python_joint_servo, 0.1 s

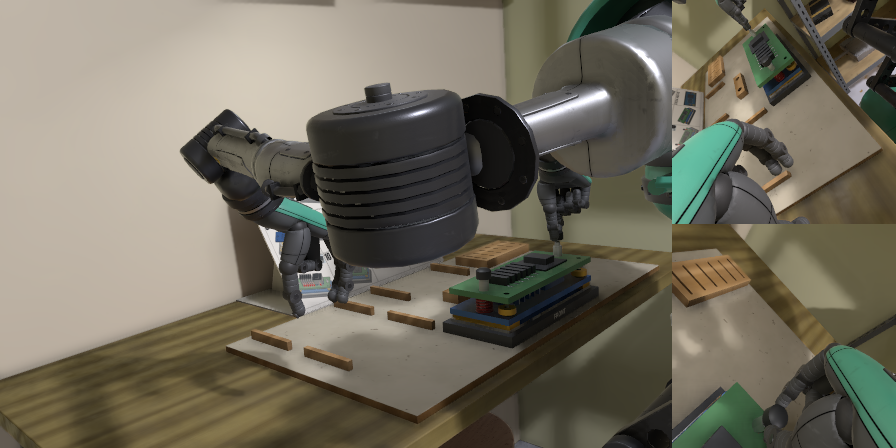R joints 112 48 -116 131 73 -109 156, 375 -223 928, 1 -4 -100, 25 -97 4, 9, tips 15 29 124, 15 62 125, 7 45 63, -10 43 56, -22 42 51. L joints 45 79 -38 104 117 -81 -72, 407 312 950, 0 0 -100, 0 100 0, 48, tips 15 -15 124, 23 -78 125, 7 -78 126, -10 -40 66, -21 -39 59. Torso joints 256. Base. Camera -152 800 1178, 71 -67 -18, -70 -71 -9
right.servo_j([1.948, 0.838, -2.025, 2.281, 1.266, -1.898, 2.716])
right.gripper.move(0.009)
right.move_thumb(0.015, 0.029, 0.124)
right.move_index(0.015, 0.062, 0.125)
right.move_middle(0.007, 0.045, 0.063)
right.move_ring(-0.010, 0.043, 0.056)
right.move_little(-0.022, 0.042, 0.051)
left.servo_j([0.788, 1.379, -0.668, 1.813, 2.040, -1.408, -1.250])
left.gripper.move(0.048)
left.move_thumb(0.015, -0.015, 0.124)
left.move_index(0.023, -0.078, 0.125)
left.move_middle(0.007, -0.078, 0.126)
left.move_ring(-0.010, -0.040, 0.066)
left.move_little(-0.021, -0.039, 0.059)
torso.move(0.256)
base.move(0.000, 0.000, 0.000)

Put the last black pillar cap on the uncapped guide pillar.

right.servo_j([1.934, 0.834, -2.033, 2.277, 1.251, -1.890, 2.723])
right.gripper.move(0.000)
right.move_thumb(0.016, 0.040, 0.121)
right.move_index(0.017, 0.052, 0.123)
right.move_ring(-0.010, 0.044, 0.056)
left.move_index(0.024, -0.078, 0.125)
left.move_middle(0.007, -0.079, 0.125)
left.move_little(-0.022, -0.040, 0.059)
